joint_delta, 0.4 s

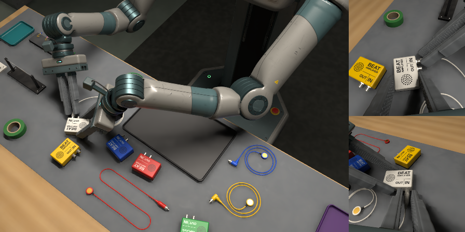R joints 23 21 4 101 53 -85 166, 696 -272 27, 55 52 -65, 48 -83 -26, 18. L joints 49 -5 -46 73 -141 71 -9, 715 -207 22, 32 -56 -77, -86 -51 1, 49. Torso joints 673. Camera 954 306 863, -43 -31 -85, -58 82 -1

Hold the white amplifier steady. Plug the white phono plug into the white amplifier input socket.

R503524523546527456530500 L501500501501500501501490
